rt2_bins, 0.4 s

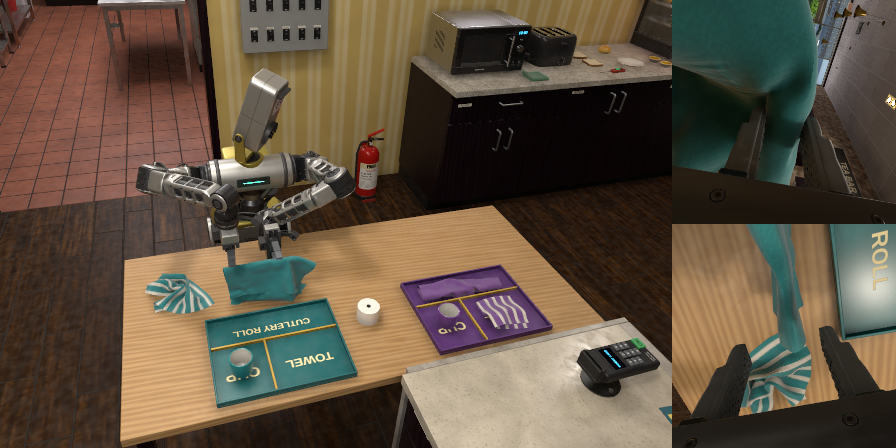R 487 -135 193, -6 0 -100, 100 0 -6, 58. L 479 11 135, 100 0 -4, 4 0 100, 29. Base. Camera 1707 -229 1178, -77 26 -58, 29 95 4

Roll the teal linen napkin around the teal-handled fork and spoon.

0 129 176 130 128 128 128 122 128 128 128 128 128 128 197 128 128 128
